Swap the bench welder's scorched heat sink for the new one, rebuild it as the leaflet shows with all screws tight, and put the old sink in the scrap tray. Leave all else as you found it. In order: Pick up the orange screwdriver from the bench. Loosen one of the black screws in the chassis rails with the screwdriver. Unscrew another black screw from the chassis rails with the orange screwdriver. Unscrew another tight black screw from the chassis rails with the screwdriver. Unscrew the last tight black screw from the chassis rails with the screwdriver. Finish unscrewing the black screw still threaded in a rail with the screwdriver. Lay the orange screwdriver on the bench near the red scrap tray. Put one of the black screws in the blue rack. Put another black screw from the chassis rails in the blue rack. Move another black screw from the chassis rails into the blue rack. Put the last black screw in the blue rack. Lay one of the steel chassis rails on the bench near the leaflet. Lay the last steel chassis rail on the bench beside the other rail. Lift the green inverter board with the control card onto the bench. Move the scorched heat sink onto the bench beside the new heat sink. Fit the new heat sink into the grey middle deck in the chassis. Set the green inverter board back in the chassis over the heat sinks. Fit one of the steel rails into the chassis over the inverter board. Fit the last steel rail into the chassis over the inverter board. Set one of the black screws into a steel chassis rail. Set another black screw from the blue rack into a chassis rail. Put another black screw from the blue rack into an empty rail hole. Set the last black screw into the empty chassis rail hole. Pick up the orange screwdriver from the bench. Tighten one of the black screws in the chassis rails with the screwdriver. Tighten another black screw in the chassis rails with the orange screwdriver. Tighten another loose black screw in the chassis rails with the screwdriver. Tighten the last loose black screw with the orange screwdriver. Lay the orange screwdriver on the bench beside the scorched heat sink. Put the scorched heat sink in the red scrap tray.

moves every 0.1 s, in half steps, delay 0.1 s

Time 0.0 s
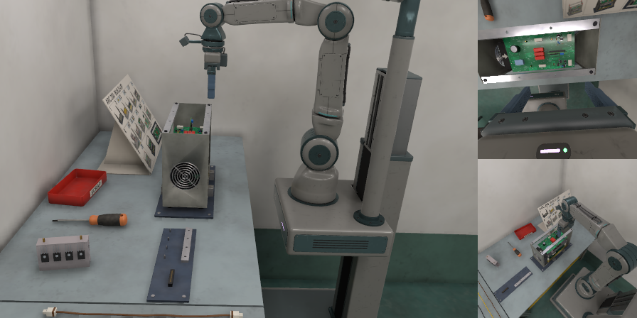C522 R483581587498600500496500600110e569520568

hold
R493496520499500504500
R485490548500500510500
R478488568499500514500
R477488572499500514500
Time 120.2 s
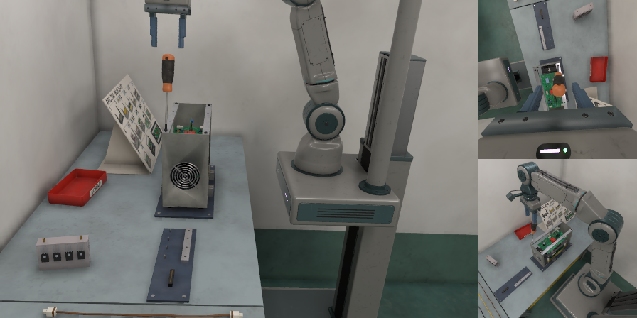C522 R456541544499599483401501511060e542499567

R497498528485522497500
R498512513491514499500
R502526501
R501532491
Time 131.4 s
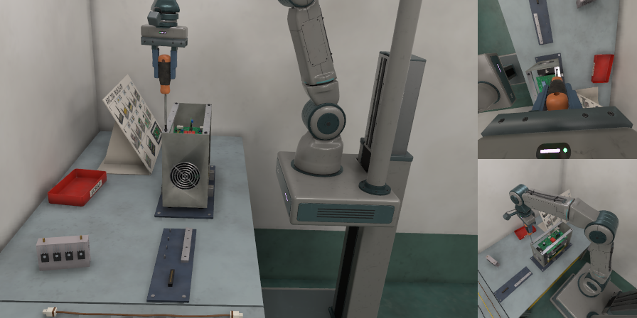C522 R455560536500600498400500505031e538500563

R500498500
R500496500
R500494500
hold
R500498500
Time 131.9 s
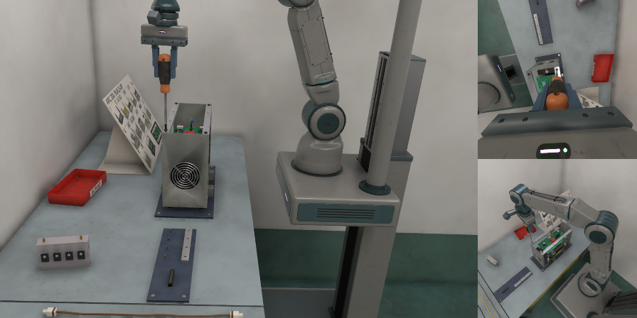C522 R455559536500600498400500505031e538500563

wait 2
R502496501
hold
R502496501
R499496502
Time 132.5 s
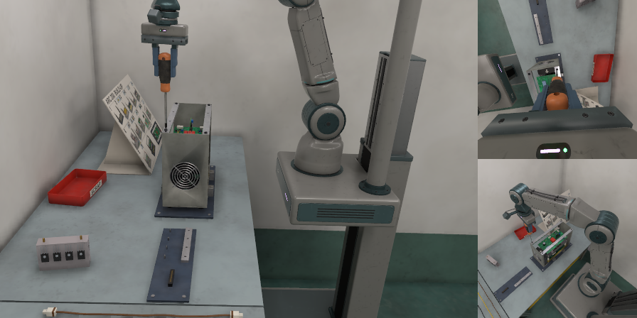C522 R455558537500600498400500505031e539500563

hold
hold
hold
R500496500
R501492498
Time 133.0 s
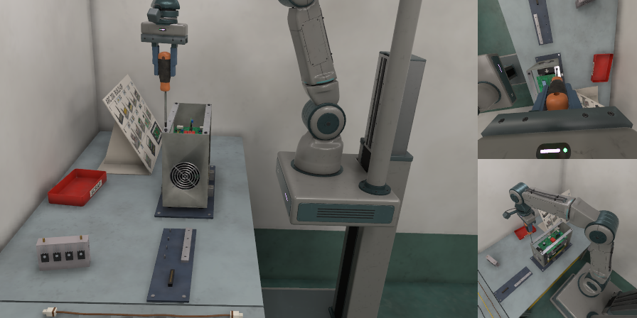C522 R455558537500600498400500505031e539500563

R501490498
R501490498
R500490500
R500490500
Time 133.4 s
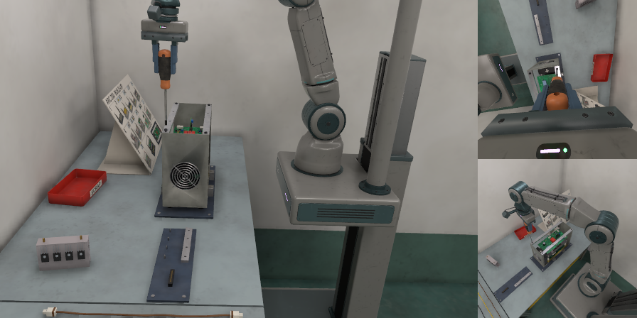C522 R455556536500600498400500505031e539500563

hold
hold
hold
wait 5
R500498500500542500500
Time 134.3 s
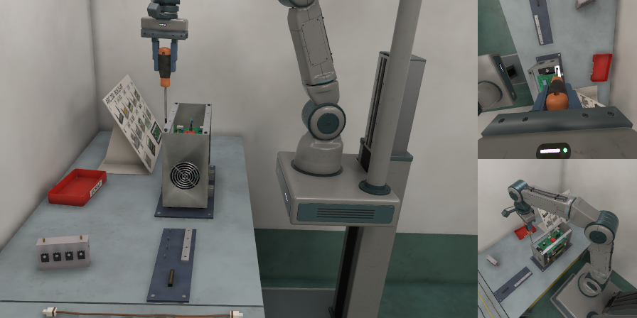C522 R455555536500600498400500505031e539500563

R500498500500586500500
R501498498500602500500
R500498500500604500500
R500496500500604500500
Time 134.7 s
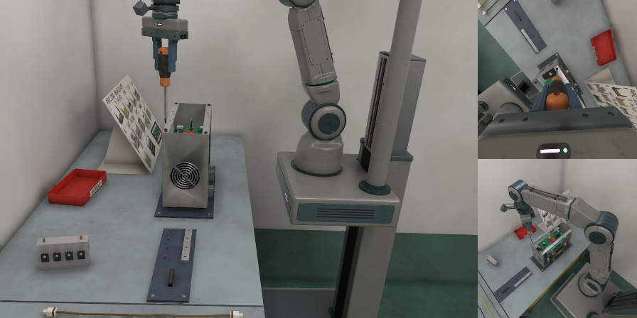C522 R455555536498600498421500561031e539500562

R500496500500602500500
R499498502500602500500
R499500502498604499500
R500500500498604499500
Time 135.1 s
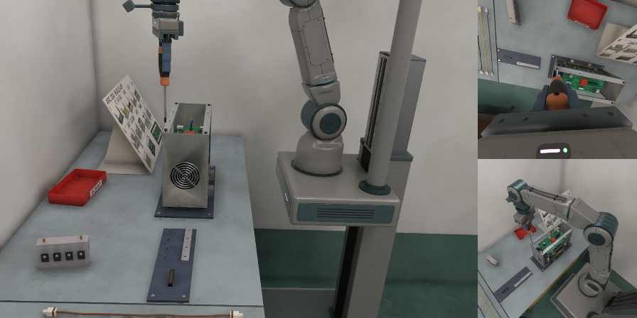C522 R455554536498600500486500599031e539500561

R500498500500604500500
R500498500500604500500
R500498500500604500500
R500498500500602500500
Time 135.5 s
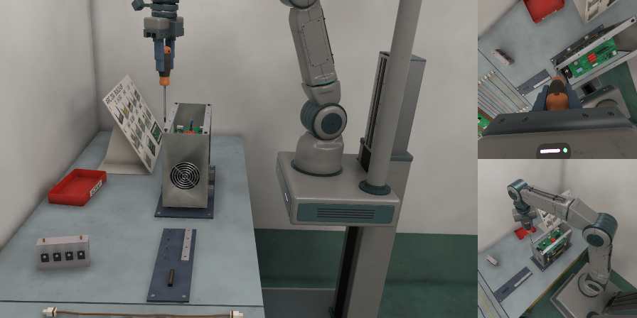C522 R455554536499600501560500580031e539500559

R500498500500602500500
R501498498500604500500
R502496501500604500500
R502496501500604500500
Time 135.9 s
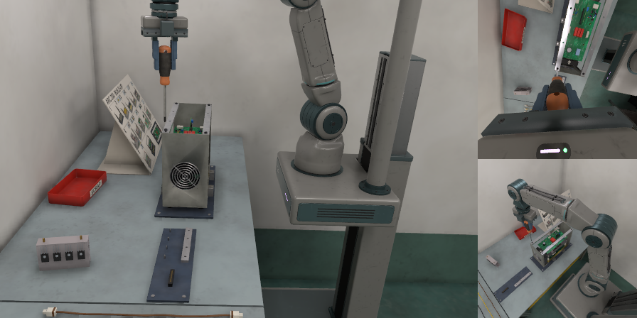C522 R454554535500600502600500505031e540500558

R506496502500600500500
R529500501500576500500
R552504501500552500500
R563504502502540501500
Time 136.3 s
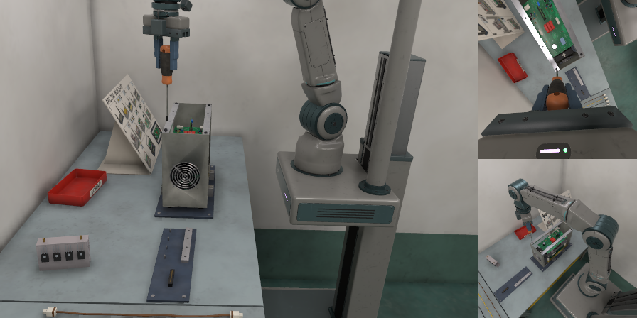C522 R460554536501600501586500448031e545498559

R562504500500538500500
R562506500500538500500
R565506503500538500500
R564506500500538500500
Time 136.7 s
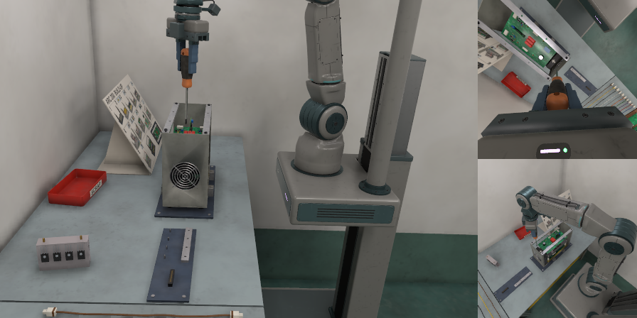C522 R472555536501600501570500428031e558496564

R556504499500534497500
R533506499501520498500
R510508500500508500500
R500508500
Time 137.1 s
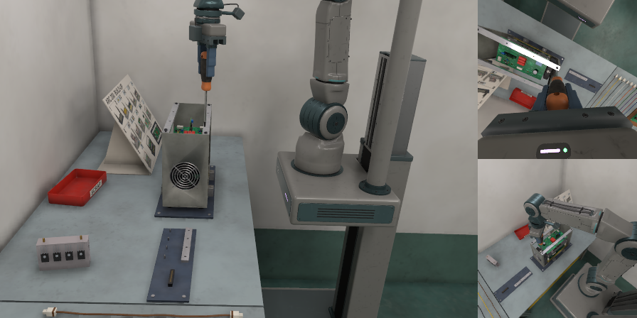C522 R482557536501600501554500416031e565495567

R500506500
hold
hold
hold
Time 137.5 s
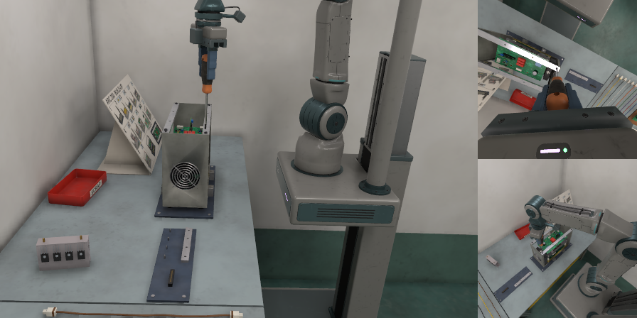C522 R482558536501600501554500416031e565495567

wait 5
R502506504
R504512505
R504512505
R502508501
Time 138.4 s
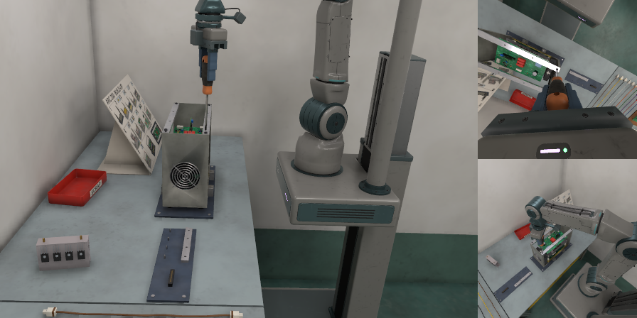C522 R482560537502600501554500416031e565495567

R500504500
R502506501
R500508503
R500508503
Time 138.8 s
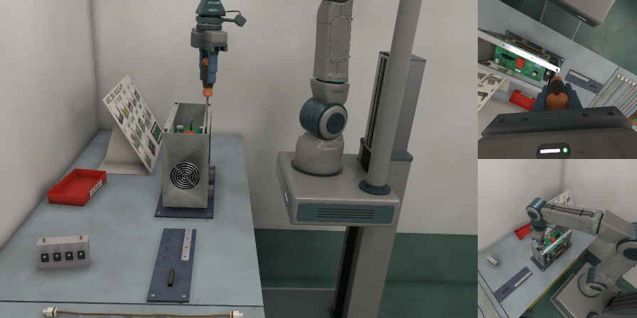C522 R482561537501600500554500416031e565495567

R500510503
hold
hold
R500510500502486497500
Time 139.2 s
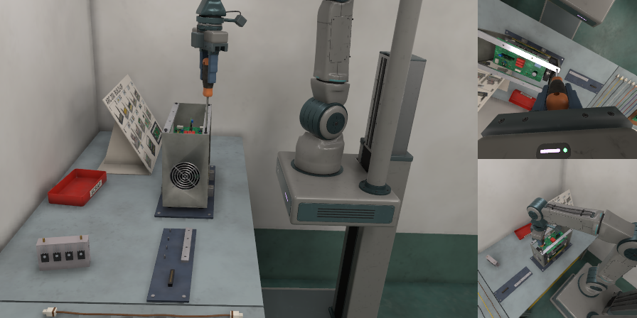C522 R482561537501600500554500416031e566495567

R500510500502476497500
R502510501501482498500
hold
hold
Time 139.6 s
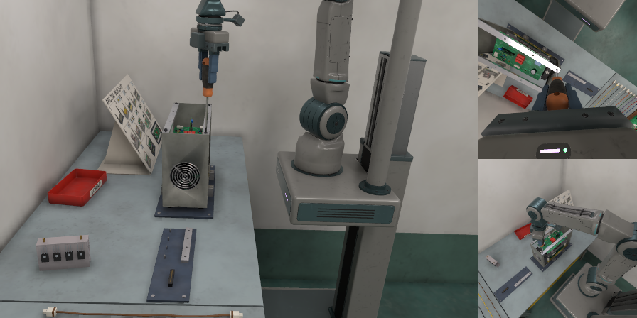C522 R482561537501600500563500423031e566495567

R500510500502500497500
hold
R502510501501498498500
R502510501501486498500
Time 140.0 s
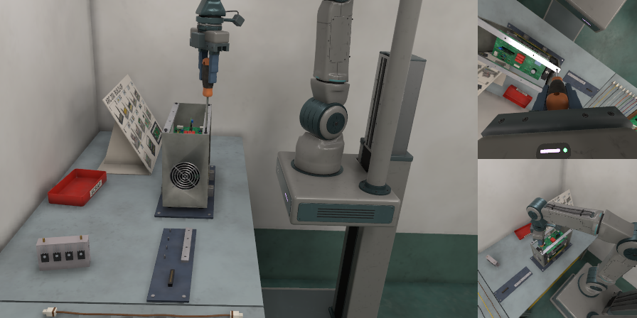C522 R482561537501600500564500423031e565495567

R502508501502476497500
R500508500502482497500
hold
hold
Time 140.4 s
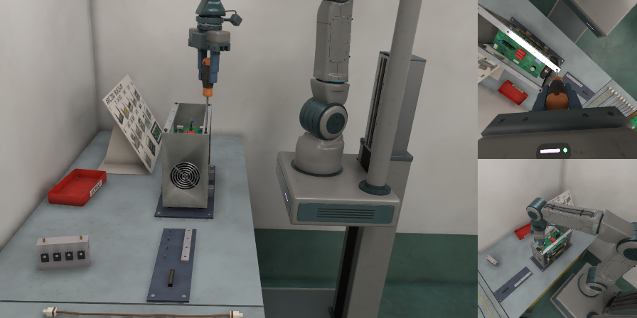C522 R482561537501600501572500431031e565495567

R502508501501486498500
R503508502501474498500
R503508502501482498500
R502508501
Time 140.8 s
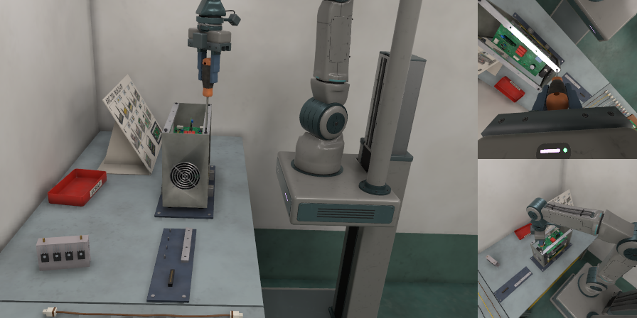C522 R482561537500600501580500440031e566495567

R502508501502498497500
hold
hold
R502508501502486497500
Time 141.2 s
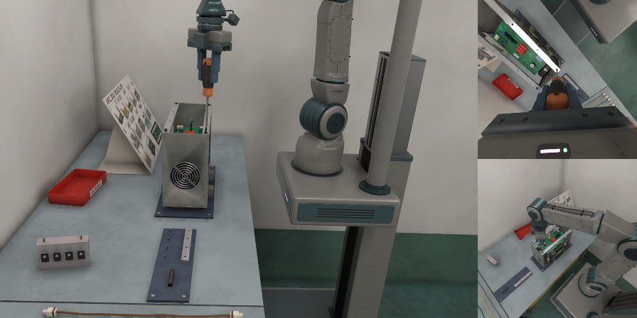C522 R482561537500600501580500441031e566495567

R502508501502476497500
R502508501501482498500
hold
hold
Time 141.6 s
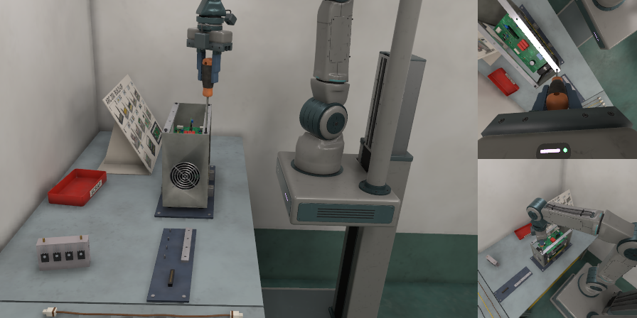C522 R483561537500600501587500451031e566495567

R500508503502500497500
hold
hold
R502508501501486498500
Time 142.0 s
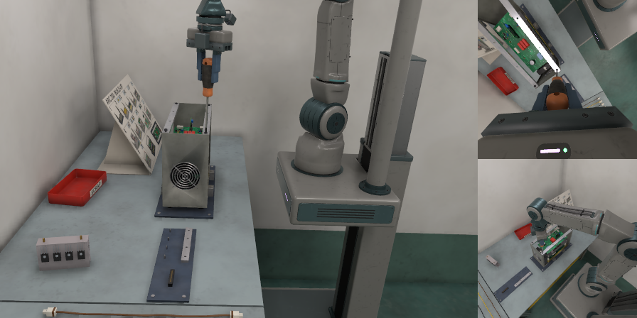C522 R482561537500600501587500451031e566495567

R502508501504476498500
R502508501504482498500
hold
R500508503501498498500
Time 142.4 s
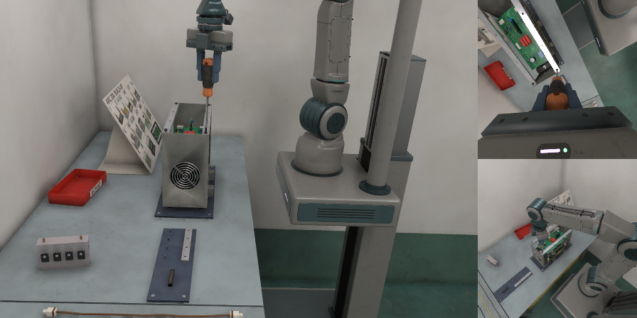C522 R483561536500600501592501461031e566495567

hold
hold
R500508503502486497500
R500508503501476498500
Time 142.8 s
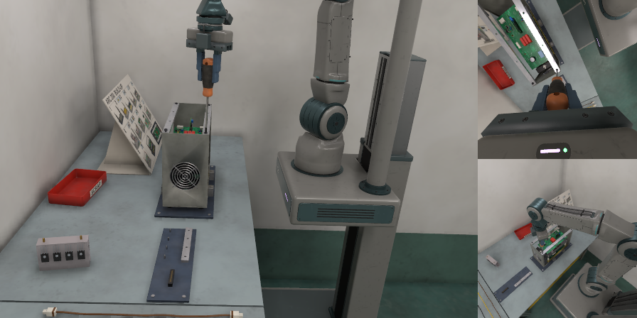C522 R482561537500600501593500463031e565495567

R500508503501482498500
hold
hold
R500508500504486498500
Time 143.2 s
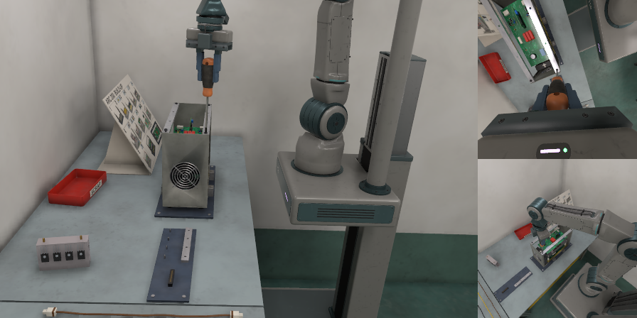C522 R482561537500600501596500473031e565495567

R500506500503474500500
R500506503503482500500
R500506503501494498500
hold
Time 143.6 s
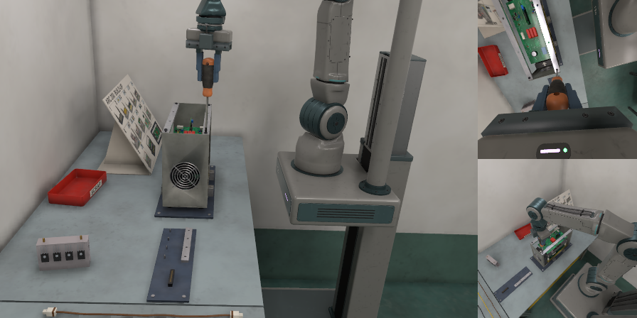C522 R483561537500600501599500485031e565495567

hold
R502508501503486500500
R502508501503474500500
R502508501501482498500
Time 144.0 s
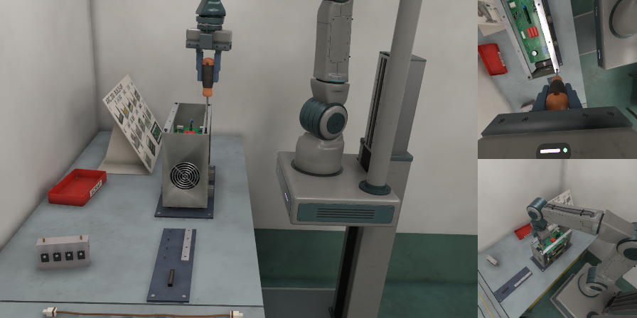C522 R483561537499600501600501492031e565495567

R500506503501494498500
hold
hold
R502504501504486498500
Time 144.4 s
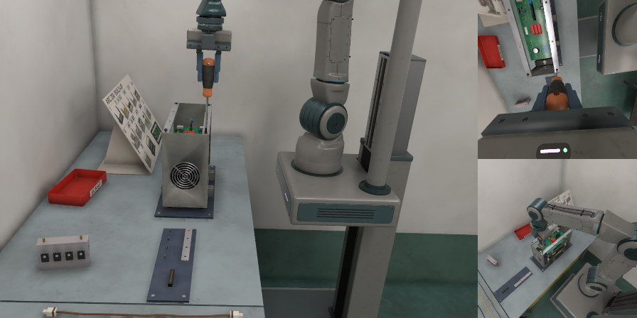C522 R483561537499600501600501497031e566495567

R502504501503474500500
R502504501501482498500
R502504501501494498500
hold
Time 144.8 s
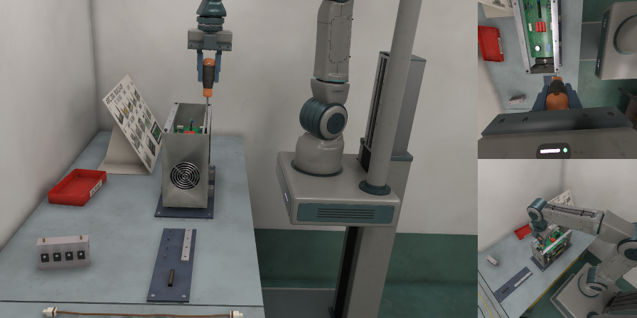C522 R483561537499600501600501509031e566495567

hold
R502504501501486498500
R502504501501474498500
R500504500501482498500
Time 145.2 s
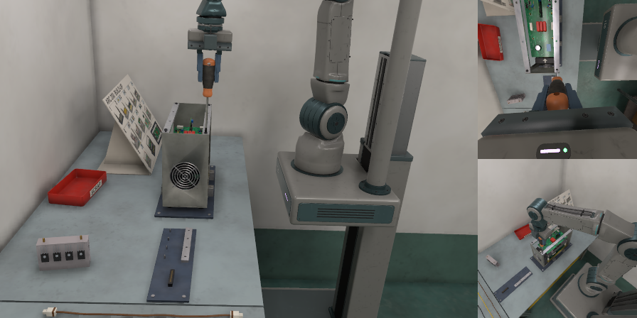C522 R483561537499600501598501519031e566495567

hold
R502504501501498498500
hold
hold
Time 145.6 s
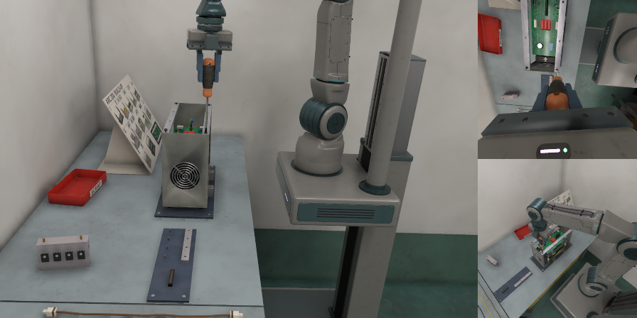C522 R483561537499600501598501522031e566495567

R502504501501486498500
R502504501502476497500
R502504501501482498500
hold
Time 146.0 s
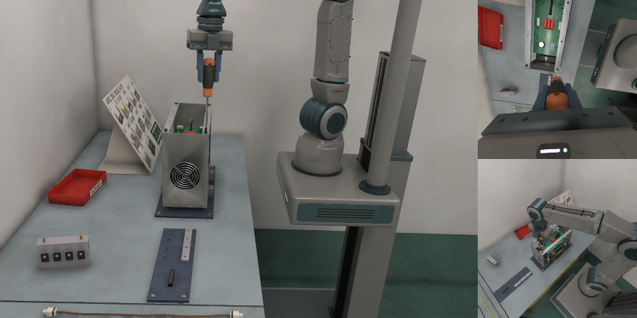C522 R483561537499600501595501532031e566495567

hold
hold
R502504501502486497500
R502504501502474497500
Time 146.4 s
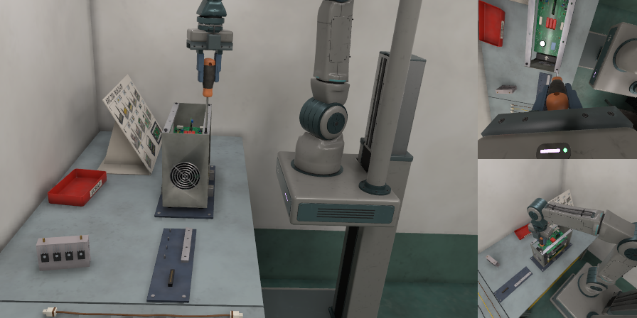C522 R483561537498600501594501534031e566495567

R502504501501482498500
R502504501501494498500
hold
hold
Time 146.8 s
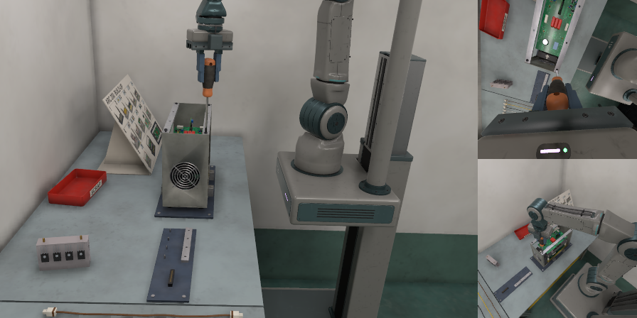C522 R483561537498600501590501544031e566495567

R502504501501486498500
R502504501501474498500
R502504501501482498500
hold
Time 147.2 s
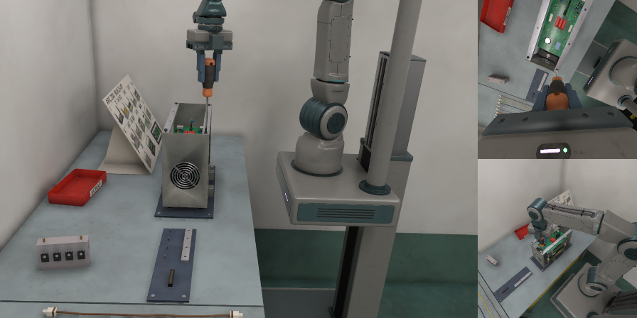C522 R483561537498600501584501555031e566495568

R502504501501498498500
hold
hold
R502504501502486497500
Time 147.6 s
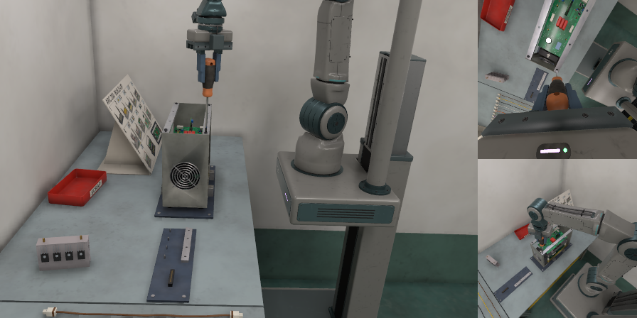C522 R483561537498600501583501555031e566495568

R502504501502476497500
R502504501501482498500
hold
hold
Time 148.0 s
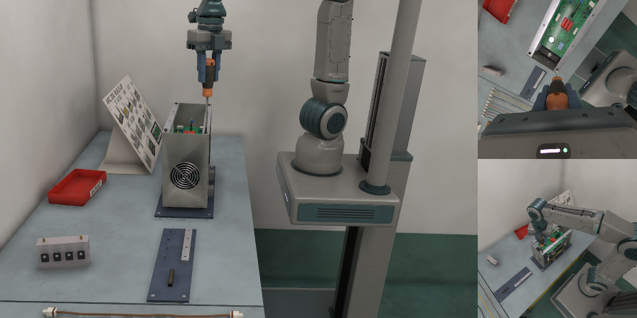C522 R483561537498600501576501565031e566495568

hold
R502504501501486498500
R500504503501474498500
R499504502501482498500
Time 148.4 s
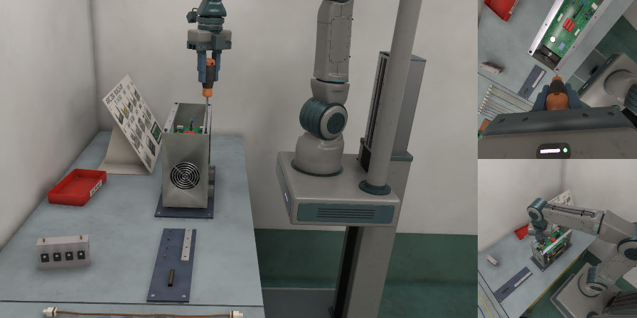C522 R483561537498600501570501572031e566495568

hold
hold
R502504501
R502504501503496500500
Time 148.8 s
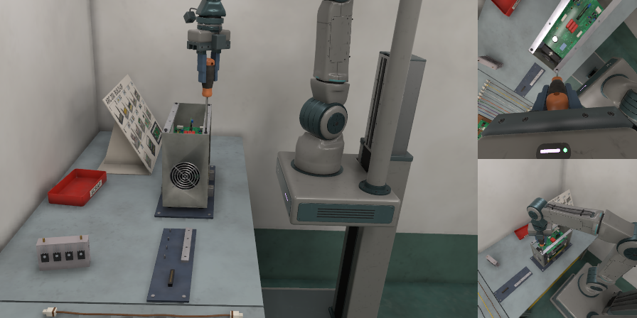C522 R483561537498600501568501573031e565495567

R502506501503486500500
R502506501501476498500
R502506501501482498500
hold
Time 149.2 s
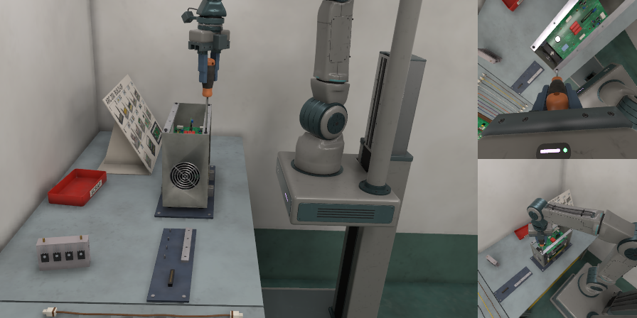C522 R483561537497600500559501581031e566495568

hold
hold
R502506501501486498500
R502506501501474498500
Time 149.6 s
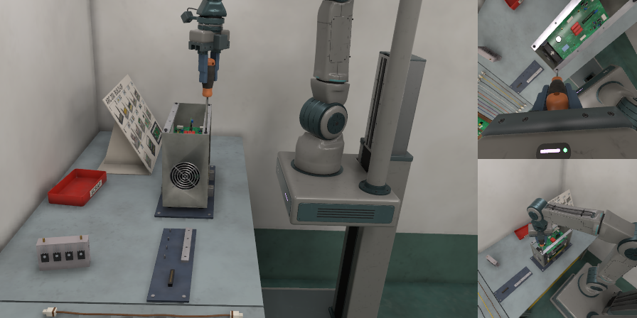C522 R483561537497600501553501585031e566495568

R500506500502482497500
R500506500502494497500
hold
hold
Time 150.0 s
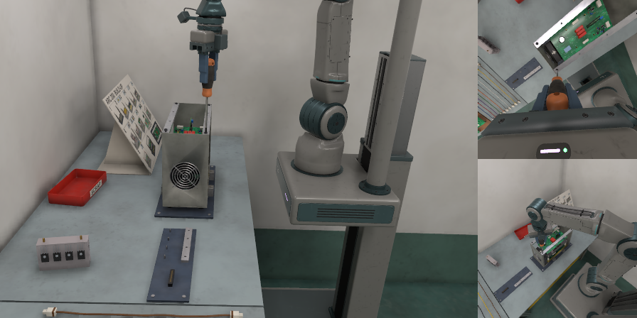C522 R483561537497600501548500588031e565495567

R502504501501486498500
R500504503501474498500
R500504503501482498500
R502504501501494498500
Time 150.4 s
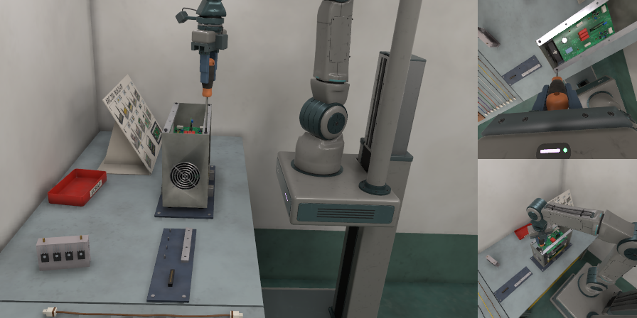C522 R483561537497600500537501593031e566495567

R502504501
hold
hold
R502504501501456498500
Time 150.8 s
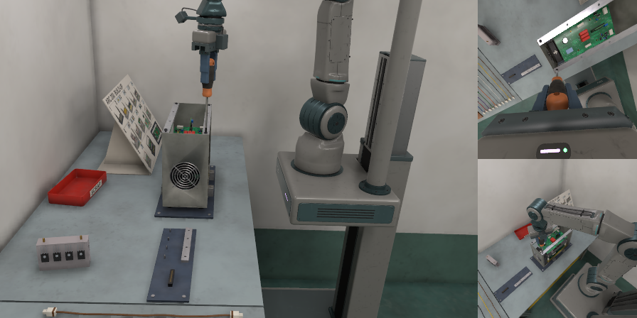C522 R483561537497600501537500593031e566495568

R500504500501412498500
R500504500501396498500
R499504502501394498500
R500504500501394498500
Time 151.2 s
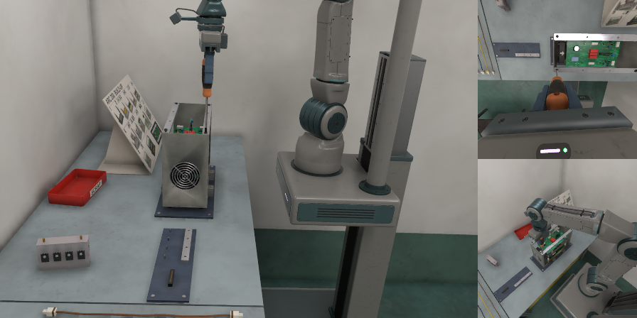C522 R483561537497600499458500591031e565495568

R500504500501394498500
R500502500501394498500
R500502500501394498500
R500502497501394498500
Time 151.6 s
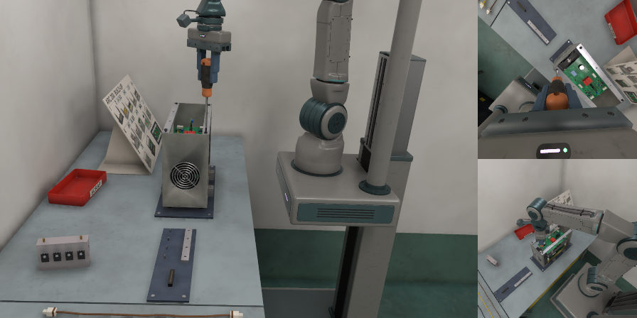C522 R483561537499600498410500543031e565495567

R500502497501394498500
R500502497501394498500
R501502498500394500500
R501502498498394499500
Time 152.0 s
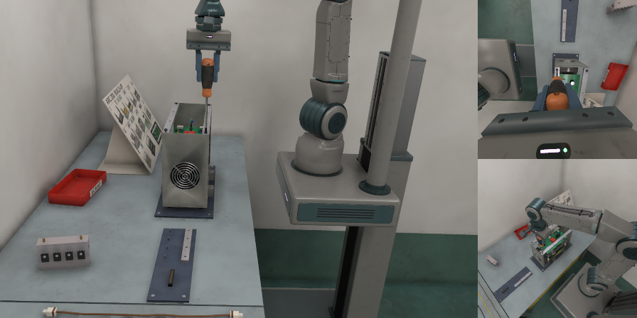C522 R482561537500600498406500466031e565495567

R500502497498394499500
R500502497501394498500
R500502497500394500500
R501502498498396499500
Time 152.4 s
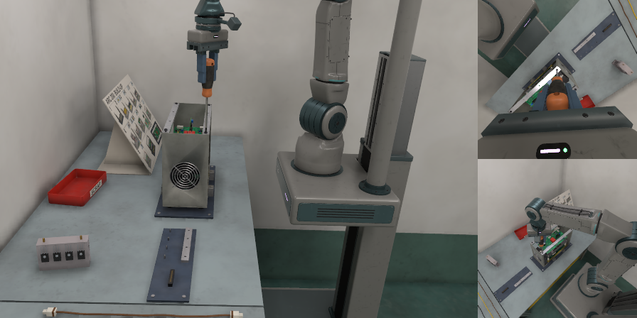C522 R482561537502600500459500409031e564495567

R501502498498402499500
R501502498500438500500
hold
hold
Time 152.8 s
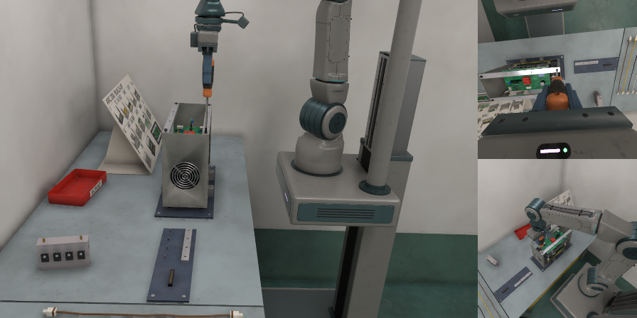C522 R482561536502600501505501400031e564495567

R500502500498500499500
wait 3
R500498500
R500494500
R500488500
